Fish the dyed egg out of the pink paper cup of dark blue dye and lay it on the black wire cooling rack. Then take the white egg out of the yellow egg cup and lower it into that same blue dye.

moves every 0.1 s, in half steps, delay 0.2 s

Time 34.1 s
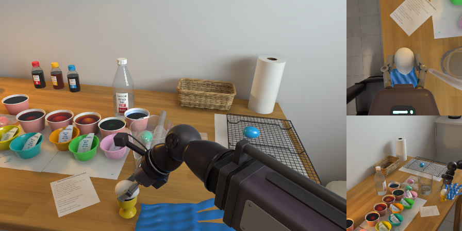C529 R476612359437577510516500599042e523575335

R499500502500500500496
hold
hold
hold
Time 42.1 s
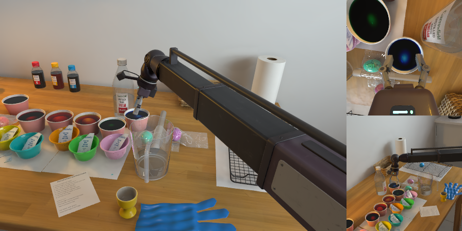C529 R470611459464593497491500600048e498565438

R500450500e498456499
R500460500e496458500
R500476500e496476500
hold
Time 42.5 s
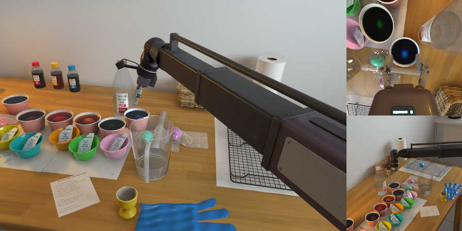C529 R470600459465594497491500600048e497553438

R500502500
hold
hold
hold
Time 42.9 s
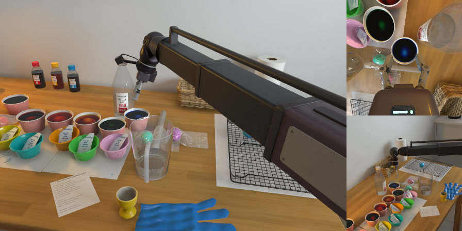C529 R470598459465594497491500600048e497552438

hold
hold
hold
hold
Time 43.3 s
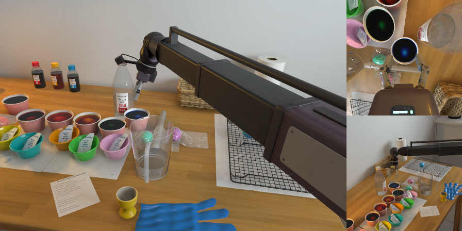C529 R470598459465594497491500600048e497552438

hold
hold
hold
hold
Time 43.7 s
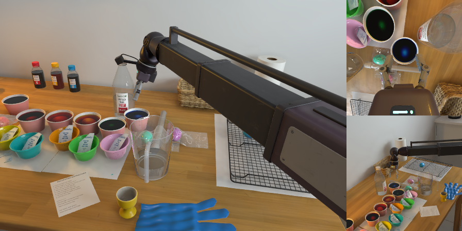C529 R470598459465594497491500600048e497552438

hold
hold
hold
hold
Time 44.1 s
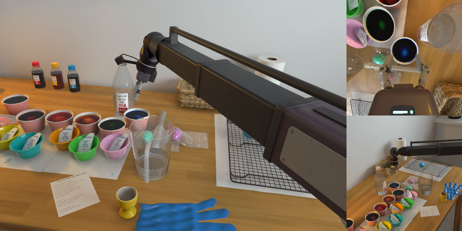C529 R470598459465594497491500600048e497552438

hold
hold
hold
hold
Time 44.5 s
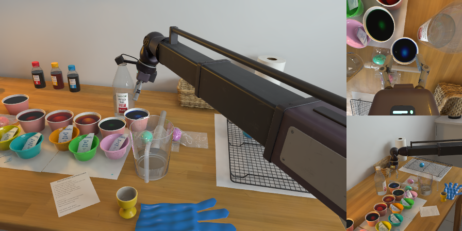C529 R470598459465594497491500600048e497552438

done
